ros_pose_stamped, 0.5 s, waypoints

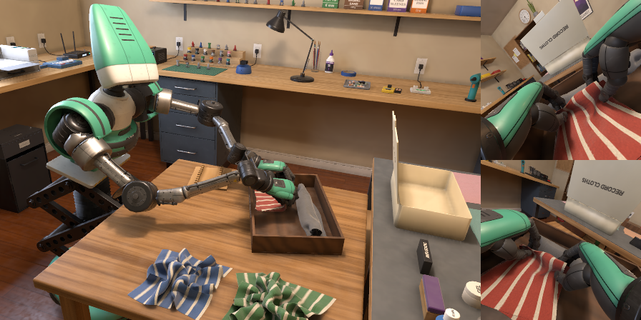R 756 -55 774, 9 39 -92, 93 30 22, 1, tips 16 41 123, 23 58 125, 7 56 124, -10 43 56, -22 42 51. L 751 36 775, 52 -3 -85, -84 -16 -51, 1, tips 16 -40 123, 23 -56 125, 7 -56 124, -10 -43 56, -22 -41 51. Base. Camera 837 -1152 1425, -20 89 -42, 97 23 4
right_pose: {position: {x: 0.7560, y: -0.0552, z: 0.7743}, orientation: {x: -0.559, y: -0.804, z: -0.189, w: 0.075}}
right_gripper: {position: 0.0007}
right_thumb: {thumb_x: 0.0160, thumb_y: 0.0413, thumb_z: 0.1227}
right_index: {index_x: 0.0232, index_y: 0.0575, index_z: 0.1249}
right_middle: {middle_x: 0.0067, middle_y: 0.0565, middle_z: 0.1241}
right_ring: {ring_x: -0.0105, ring_y: 0.0427, ring_z: 0.0563}
right_little: {little_x: -0.0219, little_y: 0.0418, little_z: 0.0513}
left_pose: {position: {x: 0.7511, y: 0.0357, z: 0.7749}, orientation: {x: -0.728, y: 0.629, z: -0.217, w: 0.165}}
left_gripper: {position: 0.0010}
left_thumb: {thumb_x: 0.0157, thumb_y: -0.0397, thumb_z: 0.1228}
left_index: {index_x: 0.0234, index_y: -0.0556, index_z: 0.1248}
left_middle: {middle_x: 0.0068, middle_y: -0.0559, middle_z: 0.1242}
left_ring: {ring_x: -0.0100, ring_y: -0.0432, ring_z: 0.0559}
left_little: {little_x: -0.0218, little_y: -0.0415, little_z: 0.0511}
base: {forward: 0.0000, left: 0.0000, turn_left: 0.000}

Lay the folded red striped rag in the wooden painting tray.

right_pose: {position: {x: 0.7624, y: -0.0546, z: 0.7762}, orientation: {x: -0.553, y: -0.806, z: -0.200, w: 0.073}}
right_gripper: {position: 0.0106}
right_thumb: {thumb_x: 0.0156, thumb_y: 0.0313, thumb_z: 0.1232}
right_index: {index_x: 0.0237, index_y: 0.0661, index_z: 0.1249}
right_middle: {middle_x: 0.0061, middle_y: 0.0665, middle_z: 0.1246}
right_ring: {ring_x: -0.0100, ring_y: 0.0411, ring_z: 0.0603}
right_little: {little_x: -0.0209, little_y: 0.0398, little_z: 0.0553}
left_pose: {position: {x: 0.7571, y: 0.0371, z: 0.7773}, orientation: {x: -0.729, y: 0.628, z: -0.217, w: 0.166}}
left_gripper: {position: 0.0103}
left_thumb: {thumb_x: 0.0152, thumb_y: -0.0307, thumb_z: 0.1238}
left_index: {index_x: 0.0234, index_y: -0.0652, index_z: 0.1253}
left_middle: {middle_x: 0.0062, middle_y: -0.0659, middle_z: 0.1247}
left_ring: {ring_x: -0.0099, ring_y: -0.0422, ring_z: 0.0595}
left_little: {little_x: -0.0213, little_y: -0.0400, little_z: 0.0546}
base: {forward: -0.0003, left: -0.0004, turn_left: 0.000}
